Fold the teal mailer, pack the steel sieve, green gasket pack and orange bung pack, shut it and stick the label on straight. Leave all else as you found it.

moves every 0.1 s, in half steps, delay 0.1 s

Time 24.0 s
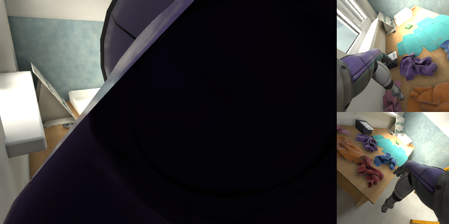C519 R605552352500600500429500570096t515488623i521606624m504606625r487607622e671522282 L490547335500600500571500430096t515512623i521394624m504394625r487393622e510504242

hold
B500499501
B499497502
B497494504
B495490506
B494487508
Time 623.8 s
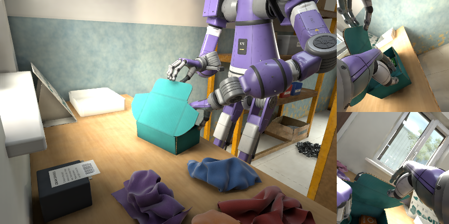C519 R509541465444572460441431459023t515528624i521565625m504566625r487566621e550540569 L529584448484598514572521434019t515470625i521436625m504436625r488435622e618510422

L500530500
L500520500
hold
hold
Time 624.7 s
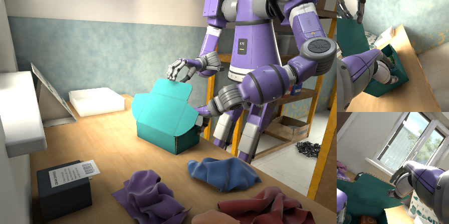C519 R509541465444572460441431459023t515528624i521565625m504566625r487566621e550540569 L529588448484598514572521434010t515466625i521440625m504441625r488441622e617512424

Li500505500m500505500r500506500
Lt500501499i500505500m500500499r500500499
Li500505500
Lt500492498i500502499m500503499r500502499
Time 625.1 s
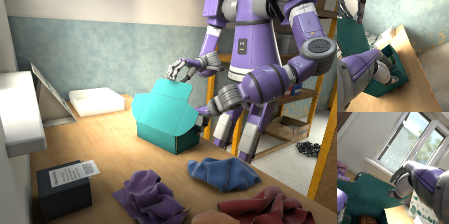C519 R509541465444572460441431459023t515528624i521565625m504566625r487566621e550540569 L529588448484598514572521434009t515468625i521445626m504444625r488443622e617512424

Lt502481494i499509496m500507498r500502499
Lt503471489i499515493m500510497r500503499
R500500502 L500500500500502500500t504469486i499517492m501510495r500504498
R501500508 L498500502500506500500
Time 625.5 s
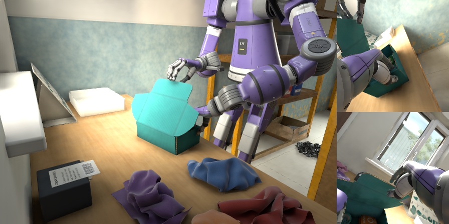C519 R509541465444572460441431459023t515528624i521565625m504566625r487566621e550540569 L529588448484598514572521434004t515465624i522446625m504445626r487444621e617512424

R502500516t500499500i500501500r500501500 L497498505500512500500i497517492m501510495
R505500517500502500500 L497498507500516500500t502470487r501503499
R505498517i500501500 L497500507500516500500i496518491
R505500519500504500500 L495500507500516500500
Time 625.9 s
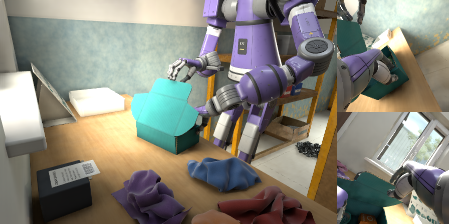C519 R509541468443572460440431459024t515527624i521566625m504566625r487567621e551540572 L529588449486598515566521427003t516464624i520445625m504446625r488446620e613513425

R505500521t500499500i500501500m500502500r500501500 L493498507502516500500
R505500521500504500500i500501500 L493500507500518500500
R505500521500506500500 L493500509500518500500
R504500516 L495500507500514500500t502472488i503521491
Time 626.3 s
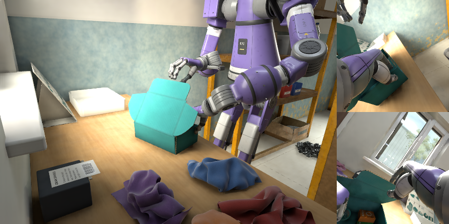C519 R510541472442572462439431461026t515527624i521567625m504568625r487568621e553540575 L527588451488598517556521420003t516463624i516444625m504447625r488447620e608514426

R503500510 L497500505500508500500
L500500500500504500500t500472487i502522490
hold
L500500500t498472487i499522490
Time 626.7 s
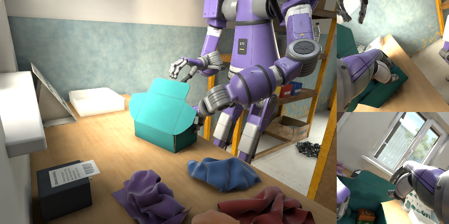C519 R511541474442572463439431461026t515526624i521567625m504568625r487568621e554540576 L527588451489598518551521417003t518463624i521443626m504447625r488447620e607514427

L500504500
L500506502
L500506500
L500508500t498473488i502522490
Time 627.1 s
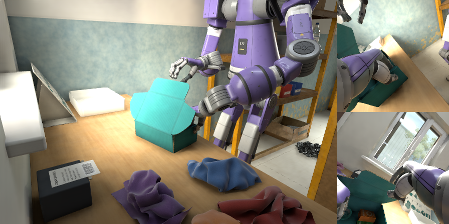C519 R511541474442572463439431461026t515526624i521567625m504568625r487568621e554540576 L527588451489598518551521417003t517463624i518444626m504447625r488447620e606514427

hold
hold
R493540523507492491500e481492535 L500506500
R486578543513484482500e468482566 L500504500
R478594544516482475500e461476563 L500502502
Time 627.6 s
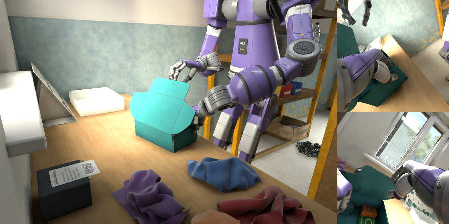C519 R510550479449578464437437455026t515526624i521567625m504568625r487568621e551538583 L527588451489598518551521417003t517463624i519444626m504447625r488447620e606514427

R476590530518484473500e459476539
R472590514522488472500e455480513 L500500500t497473488
R468592505524488472500t500501500i500499500m500499500r500499500e452484493
R472586500522490474500t500504499i500498499m500499500e455488485
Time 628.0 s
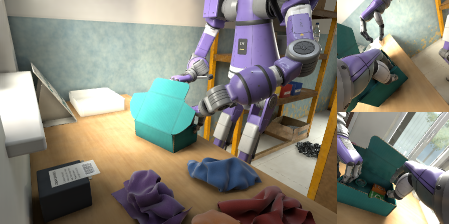C519 R505570483469591472432458440026t515526624i521567625m504568625r487568621e541534587 L527588451489598518551521417003t516463624i519444626m504447625r488447620e607514427

R480578501519490479500t500501500i500499500
R490568502514490486500t500503500i500499500
R496560503510490488500t501506499i500497500m500499500 Lt496473488i501522489
R505538503505494493500t501507498
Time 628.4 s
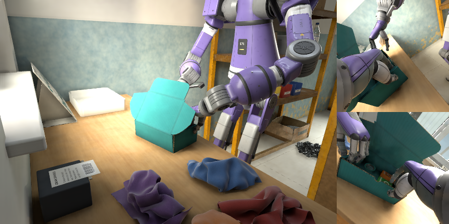C519 R503586483482597481432474431021t515530624i521565625m504567625r487567621e536533584 L527588451489598518551521417003t516463624i519444626m504447625r488447620e607514427

R507520507504496497500t500497501i500502501
R514508512502500498500i500503501
R516502514500506500500
R522500515500514500500
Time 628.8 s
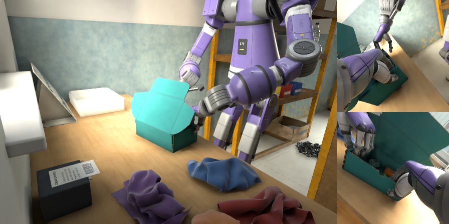C519 R505589486483597483432476431023t515528625i521566626m504566625r487567621e538533585 L527588451489598518551521417003t516464624i520444626m504447625r488447620e607514427

R526498514500520500500t500499500 Lt495473487i499521490
R530500514500524500500
R530500512500524500500e540514494
R524500511500520500500m500500501 Lt496473488i498518492m500510495r500502499
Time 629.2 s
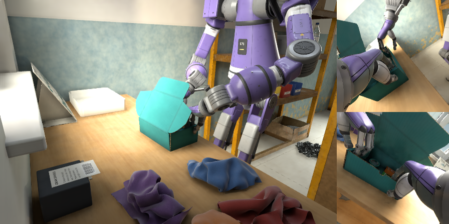C519 R511588489481597485421476443024t515527625i521567626m504566625r487567621e547536585 L527588451489598518551521417004t515464624i522445625m504446625r488446621e607514427

R519500507500514500500
R511502504500508500500 Lt497472488i496515493
R502500500 Lt498470487i493511495r500504498
R493494495 L500500500
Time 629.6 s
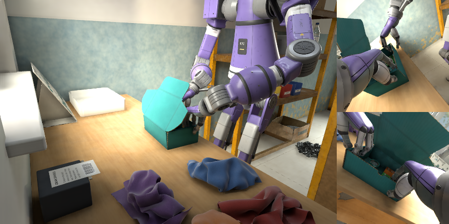C519 R514588490480597487418476449024t515527625i521567626m504567626r487567621e550537584 L527588451489598517551521417004t512465624i524447625m503446625r487444621e607514427

R489488492 Lt502471488i496514494
R491492493
Li497516493m502511494r501506498
hold
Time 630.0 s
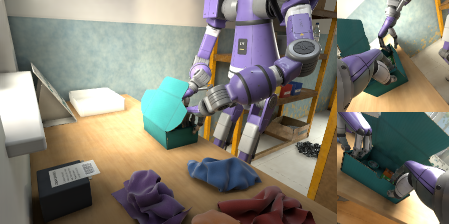C519 R512587489480597487418476449024t515527625i521567626m504567626r487567621e549537583 L527588451489598518551521417004t511465624i520446625m503446626r487444621e607514427

hold
R503476493496504511500t500502500i500498500m500498500r500498500 Lt505471488i501517492r501506497
R506456485489508522500t500503500i500497500m500497500 L500502500
R507454479486506524500t500505499i500496499m500498499r500497500
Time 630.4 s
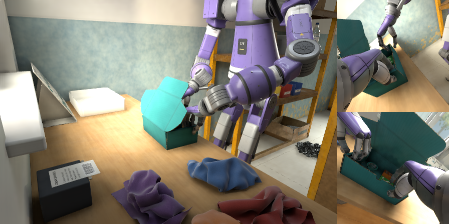C519 R512582487472595484418468452021t515529625i521565626m504565626r487566621e552538583 L526588451489598518551521417004t512465624i524447625m503446625r487445621e606514427

R505460477486504524500t500502500i500497500m500497500r500499500 L502504502i496514493
R503466479486502526500t500503499i500497499m500498499r500497500
R503470477484502529500t500506498i500496499m500497499r500497500e511506490 L502506500t505470488
R502472475484502529500t500499500i500499500m500499500 L500508500
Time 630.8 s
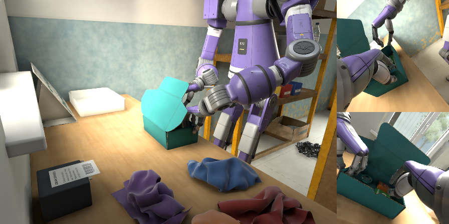C519 R513574482454585474426448458013t515533623i521561625m504562625r487563621e556540581 L527588451489598518551521417004t512466624i524447625m503446625r487445621e606514427

R498474474484500527500t500503500i500498500m500499500r500497500
R496476472484500529500t500497502i500500501r500499500 L500508502
R494480475484500529500t500500501i500499500r500498500 L500510502
R496484472484500529500t501507498i499495499m500497499 Lt506470488i496515493
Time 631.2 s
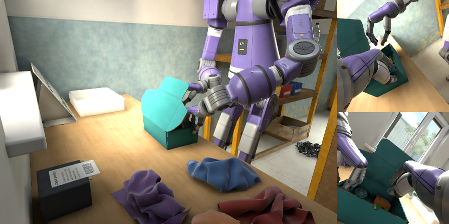C519 R512568476438570465439429466013t515533625i521560625m504561625r487561621e557541576 L527588451489598517551521417004t512466624i524447625m503446625r487445621e606514427

R493488471484500529500t500503500i500498500m500497500r500498500 L500512502
R491494469482500531500t500504499i500498500m500499500
R490496471482498531500t499498501i500501501m500500501 L502514502
R493498481491498520500t500502499i500498499 Lt506470487i493515492
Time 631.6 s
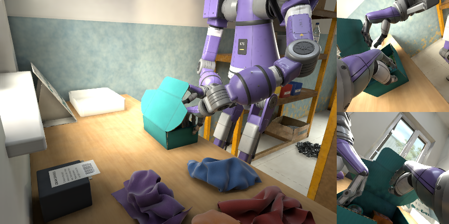C519 R510566469425550457457413476006t515537624i521557625m504559625r487559621e555541568 L526588451488598517551521417004t514466625i527448625m504447625r487445621e606514427

Rt500507498i500495498m500498499
R500500500500500500500t500499501i500501500m500498500 Lt507470487i492516492
Rm500499500
R496498499
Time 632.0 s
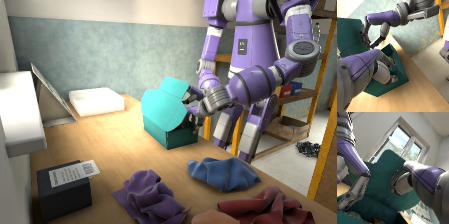C519 R510565469423547456459412477005t515538624i521557625m504558625r487559621e555541567 L526589451488598517551521417004t514466624i525448625m504447625r487445621e606514427

R482486491497500505500
R469470482493500509500 Lt508470488r501506497
R460464478495500509500
R460468476
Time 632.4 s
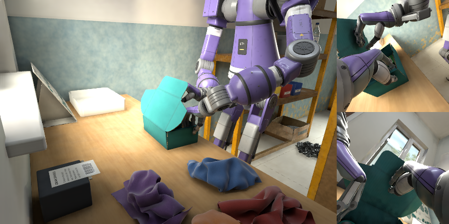C519 R504560466421542455463409479007t515536625i521558625m504557625r487559621e551540565 L526589451488598517551521417004t514466624i524447625m504446625r487445620e606514427

R456468474
R456472476502500498500
R456478474503500493500 Lt509470487i495518491r501506497
R454486475505500491500
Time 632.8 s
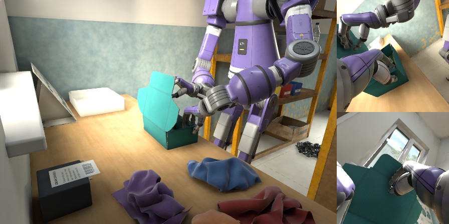C519 R495554460422544456462410478006t515536625i521558625m504557625r487559621e547539561 L526589451488598517551521416004t514466624i524448625m504446625r488445620e606514427

R454492475506500489500m500501501
R452496475508500487500
R451500473508500485500
R453504473508500485500
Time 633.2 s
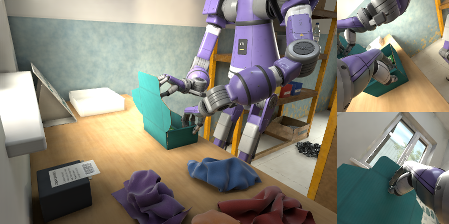C519 R485554455426553458454415474007t515536625i521557625m504558626r487559621e544537555 L526589451488598517551521416004t514466624i523447625m503446625r488445620e606514427

R456510474508500485500e476484473
R460512478506500487500e478484475 Lt510470487
R474508486505500491500
hold
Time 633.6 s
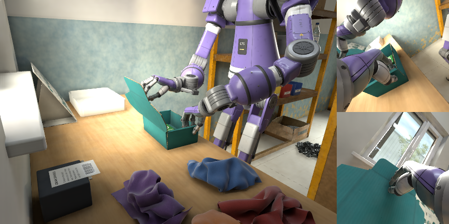C519 R478556450431561461446421470007t515536625i521557625m504558626r487559621e540534550 L526589451488598517551521416004t514466624i523447625m503446625r488445620e606514427

R507498503500500500500
R522494511498500502500
R546488521499500504500
R566486532499500504500t500498499i500502500m500502499r500502500
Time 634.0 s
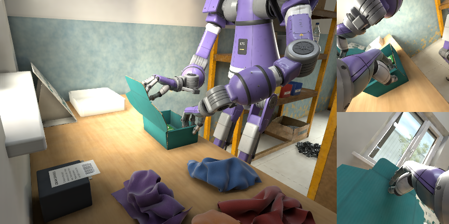C519 R483554453431560461447420470007t515536625i521558625m504558626r487559621e542536553 L526589451488598517551521416004t514466624i523447625m503446625r488445620e606514427

R576490537 Lt511470487m501511494
R580496536502500498500t500498500m500502500
R586492535505500491500t500495500i500505500m500505500r500504500e543514542
R586482531508500487500t500496500i500504500m500503500
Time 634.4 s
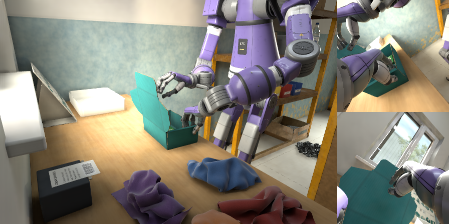C519 R500552461432562461446422469012t515533624i521560625m504561625r487561621e551540563 L526589451488598517551521416004t514466624i523447625m503447625r488445620e606514427

R583460530511500480500t500492500i500508500m500508500r500508500
R577446525514500476500
R549458515511500482500
hold
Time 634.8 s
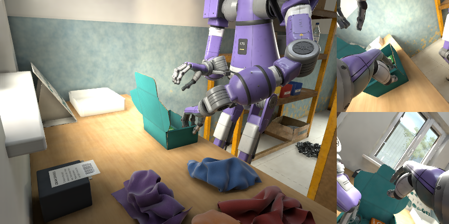C519 R516544467442574467436433463027t515526624i521568625m504568625r487569621e561542566 L526589451488598517551521416004t514466624i523447625m503447625r488445620e606514427

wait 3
Lt512470487r501507496
R498500498
hold
R498500498
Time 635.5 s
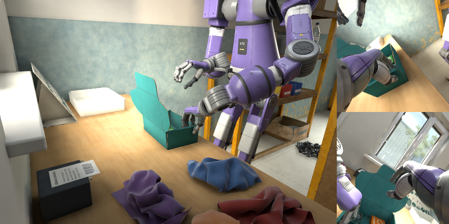C519 R516544467442574467435433463028t515525624i521568625m504569625r487569621e561542566 L526589451489598517551521416004t514466624i523447625m503447625r488445620e606514427

hold
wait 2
R467472485501496496500e469496481 Lt512470487m502512493r501506497
R437442471505492491500t500499500i500501500m500501500r500501500e443490458
R424434465506492489500e417480450
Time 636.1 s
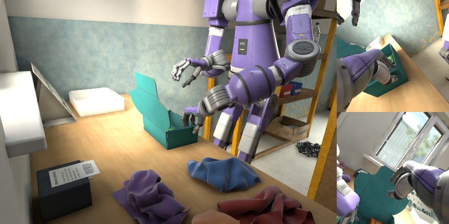C519 R509538463445577467435436460029t515525624i521568625m504569625r487569621e555541562 L526589451488598517551521416004t515466624i523447625m504447625r488445620e606514427

R430446466506494489500e406470456
R432458468506494489500e401460463
R434470468507496491500e418460468
R436486467505498491500e445468468
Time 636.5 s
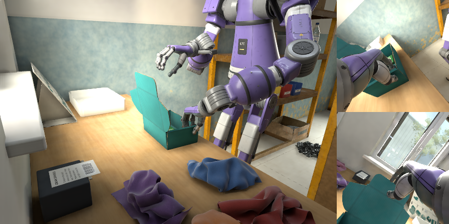C519 R495529456452582469432443455030t515525624i521569625m504570625r487570621e536533553 L526589451489598517551521416004t515466624i523447625m504447625r488445620e606514427

R438496467505498491500t500501500r500499500e463474467
R447504472505500493500i500499500m500499500e473478472
R458506476503500493500t500502500i500498500m500498500r500498500
R476514488503500493500t500503500m500499500
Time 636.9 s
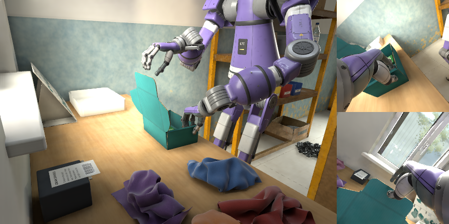C519 R484529450457586471429449452028t515526624i521568625m504569625r487569621e529528546 L526589451489598517551521416004t515466624i523447625m504447625r488445620e606514427

R489522494503500493500t500501500m500498500
R495530497503500495500t500503500i500499500r500498500
R498534498503500495500t501508498i500495499m500497499
R500524500t500501500i500499500m500499500
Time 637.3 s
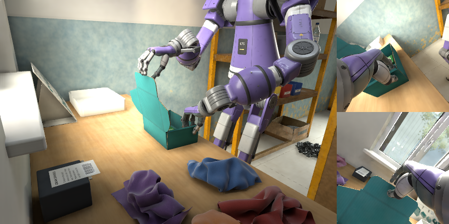C519 R483535450461588474427453451022t515530624i521566625m504567625r487567621e530528546 L526589451489598517551521416004t515466624i523447625m504447625r488445620e606514427

Rt500504499i500497500m500498500
Rt499496501i500501501m500500501
hold
Rt500497501i501500500r500499500
R500502500i500499500m500499500
R502504500t500502500i500496500m500496500r500498500
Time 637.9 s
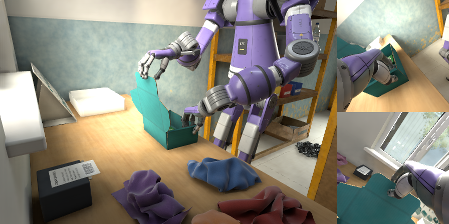C519 R483536450461588474426453451022t515528624i521565625m504566626r487566621e530528546 L526589451488598517551521416004t515466624i523447625m504447625r488445620e606514427

R502504500500498500500t500505500i500495500m500494500r500496500
Rt500505500i500494500m500494500r500496500
Rt500504500i500494500m500494500r500496500
Rt500504500i500494500m500494500r500496500
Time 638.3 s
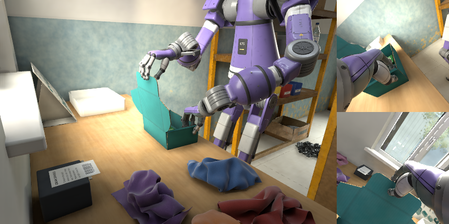C519 R484536450461588473427453450012t515533624i521559626m504560626r487562621e530529546 L526589451488598517551521416004t515466624i523447625m504447625r488445620e606514427

Rt500504500i500494500m500494500r500496500
Rt500504500i500494499m500494499r500495500
Rt500505498i499495498m500498499r500493500
Rt502517493i499489495m500497497r500491500
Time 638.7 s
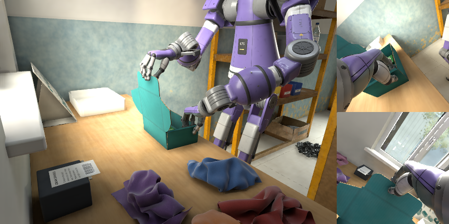C519 R484536450461588473427453451004t515535625i522555626m504552625r487557621e530529546 L526589451488598517551521416004t515466624i523447625m504447625r488445620e606514427

Rt503528487i498485493m501494496
Rt504529486i499484492m501493496r501494498
Ri499484493r502494497
hold
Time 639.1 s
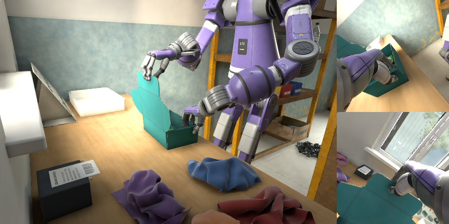C519 R484536450462588474427453450000t516538623i524552625m505552624r487551622e530529546 L526589451488598517551521416004t515466624i523447625m504447625r488445620e606514427

Rt501528487i494486494
Rr501495498
R500500500498500502500
R505502503492500511500
R511504508485498522500
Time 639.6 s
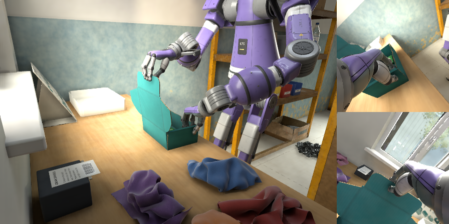C519 R484536450459587471428450452000t517538623i525552625m505551624r488551622e531529548 L526589451488598517551521416004t515466624i523447625m504447625r489445620e606514427

R516506512484496527500
R518510513482494527500i495485492r500494497
R516512514482496527500
R516514512482496525500e524516537
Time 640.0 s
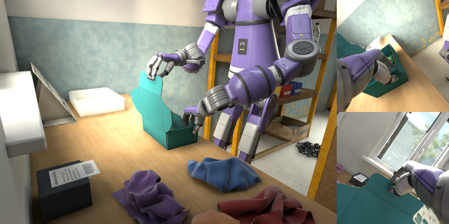C519 R488537452445573459441432457000t517538623i525552625m505551624r487550622e537534556 L526589451488598517551521416004t515466624i523447625m504447625r489445620e606514427

R516518512482496525500
R516522512482496525500
R516524514483496523500i495482492m500495498r502493497
R516526512483496521500
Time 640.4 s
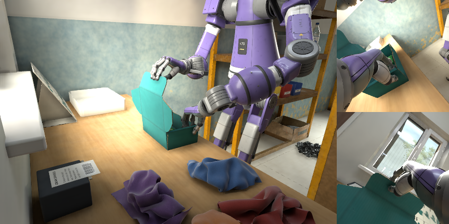C519 R492538454435556449456417465000t517539623i523553625m505552624r487551622e542537562 L526589451488598517551521416004t515466624i523447625m504447625r489445620e606514428

R507522507490498514500t501525488m500494497
R499516504497498505500
hold
hold
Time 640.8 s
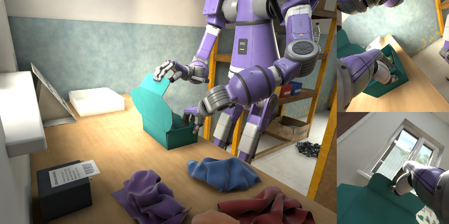C519 R493540455433550445462413468000t515541623i519553625m504552624r487551622e543538564 L526589451488598517551521416004t515466624i523447625m504447625r489445620e606514427

R503518506493500507500
R509528509484496517500
R512534510483494519500t502523490i501482492m500493497r502492496
R507534507484494517500
